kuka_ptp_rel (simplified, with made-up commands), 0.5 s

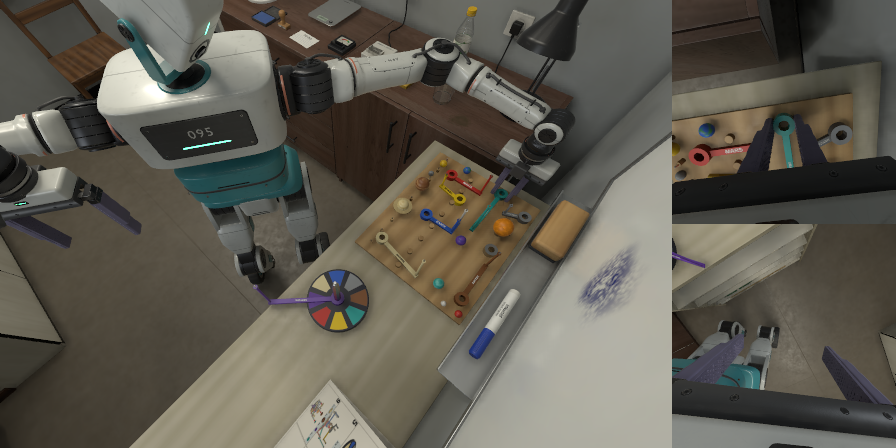R joints 128 61 -88 128 -53 105 -107, 283 -234 275, 0 0 -100, 0 -100 0, 128. L joints 110 102 -115 64 89 -83 -91, 238 741 24, 0 0 -100, 81 58 0, 33. Torso joints 367. Base. Camera 636 200 785, -47 5 -88, 19 98 -5

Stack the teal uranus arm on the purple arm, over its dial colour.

L: PTP_REL {A1 0.61, A2 0.80, A3 15.50, A4 5.64, A5 -6.51, A6 -14.81, A7 5.86}
L: GRIP(0.0)
